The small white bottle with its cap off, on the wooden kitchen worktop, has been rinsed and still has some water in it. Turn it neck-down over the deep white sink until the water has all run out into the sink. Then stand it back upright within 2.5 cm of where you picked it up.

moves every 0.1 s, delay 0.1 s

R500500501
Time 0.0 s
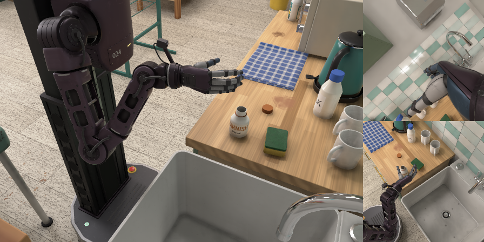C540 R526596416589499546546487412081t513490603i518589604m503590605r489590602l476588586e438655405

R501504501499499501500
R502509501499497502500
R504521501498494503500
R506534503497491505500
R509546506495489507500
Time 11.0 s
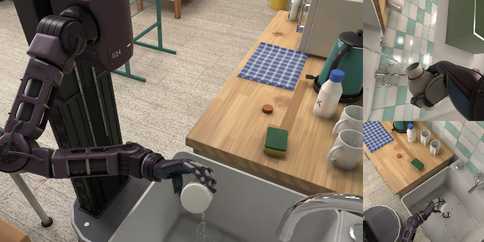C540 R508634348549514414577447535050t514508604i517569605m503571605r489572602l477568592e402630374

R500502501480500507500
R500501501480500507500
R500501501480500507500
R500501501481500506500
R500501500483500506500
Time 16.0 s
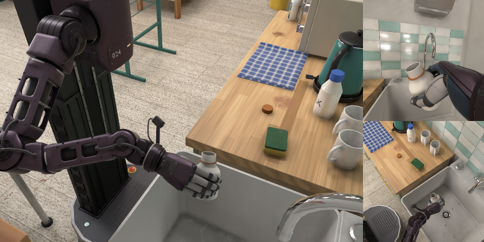C540 R515634365579559518547461421050t514508604i517569605m503571605r489572602l477568592e404630373

R521501549519492497500
R521500550519492497500
R521501550518491498500
R522502551518491498500e525517512
R522503552517491499500
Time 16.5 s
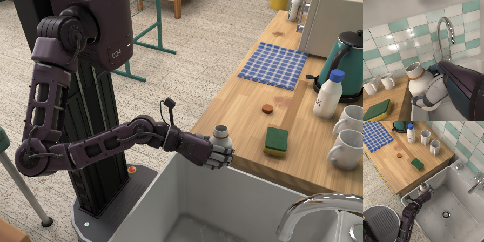C540 R526634392576544548559487420050t514508604i517569605m503571605r489572602l477568592e416639379

R523504554515491499500
R524506555510491500500
R524509555506491500500
R523512554503490500500
R522516554501490500500e527511522
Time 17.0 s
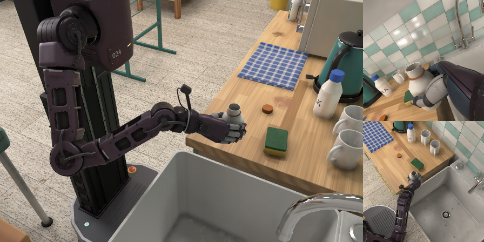C540 R536637416568534565569500428050t514508604i517569605m503571605r489572602l477568592e431648390

R521521552500491500500e525510522
R520526549500491500500e522509523
R516532538500492500500e514507519
R511537526499494500500
R505536512
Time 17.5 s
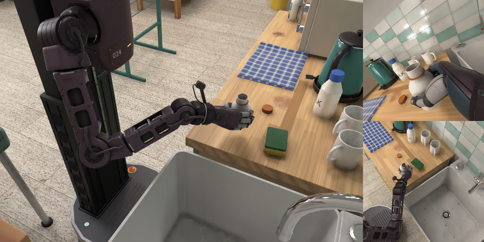C540 R545649439557534574579500439050t514508604i517569605m503571605r489572602l477568592e439652400

R501530505
R500521501
R500514501
R500508501
hold
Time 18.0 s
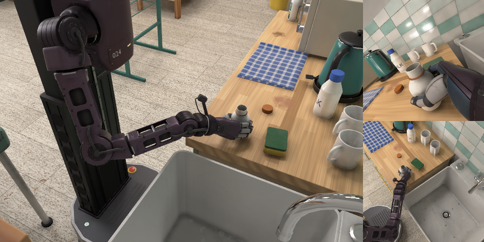C540 R546661441557534575580499440050t514508604i517569605m503571605r489572602l477568592e438654403

hold
hold
Rt500513499i500493500m500495500r500498500
Rt501500500i500499500m500499500r500499500
Rt500498500i500502500m500502500r500502500l500502500
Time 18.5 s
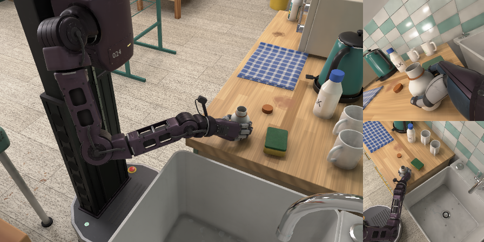C540 R546661441557534575580499440051t514507605i518569605m503571605r489572602l477568592e438654403

Rt500497500i500504500m500504500r500505500
Rt499491500i500511500m500511500r500511500l500509499
Ri500510500m500509500r500507500l500510498
Rt499495500i500506500m500504500
Rt499500500l500504498
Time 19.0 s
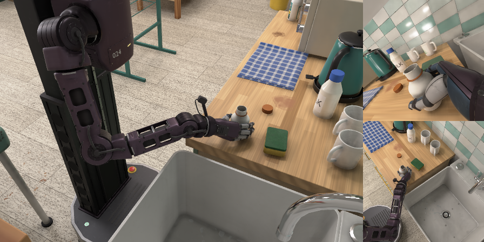C540 R546661441557534575580500440071t514497605i518580606m503581606r489581602l477578591e438654403

R499499499t499493499i500508499m501508500r501507500l500508496
R497498497l500508496
R493495491i500506499r500507500l500506497
R487492485r500504500l499503498
R482488477
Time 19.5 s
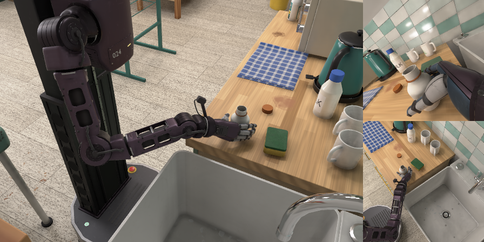C540 R544660439557534575580500440081t512490603i518589604m504589606r490589602l477587587e436653400

R477483471
R476476468
R476469470500499500500e479476462
R480468475l500503498e483475466
R485472481e487478473
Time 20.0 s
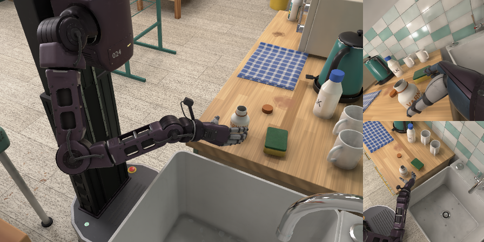C540 R532648423556535575580500440081t512490603i518588605m504589606r490590602l477585587e426644384

R489478487
R493485492
R496491496
hold
hold
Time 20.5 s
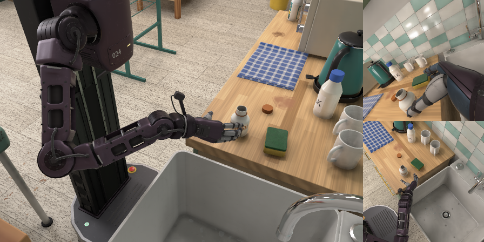C540 R529641418556535575580500440081t512490603i518588605m504589606r490590602l477585587e423639378

hold
hold
hold
hold
hold
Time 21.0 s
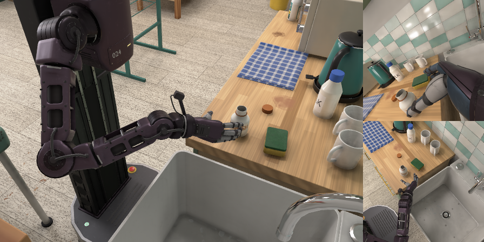C540 R529641418556534575580500440081t512490603i518588605m504589606r490590602l477585587e423639378

hold
hold
hold
hold
hold
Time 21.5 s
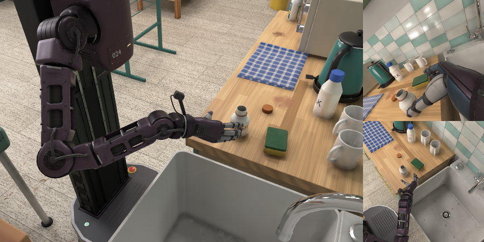C540 R529641419556534575580500440081t512490603i518588605m504589606r490590602l477585587e423639378

hold
hold
hold
hold
hold
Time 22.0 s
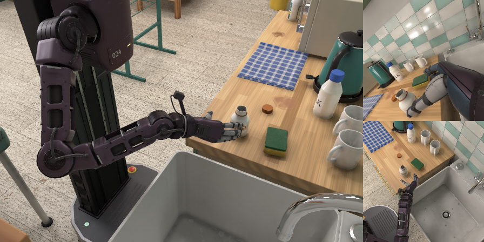C540 R529641419556534575580500440081t512490603i518588605m504589606r490590602l477585587e423639378

done
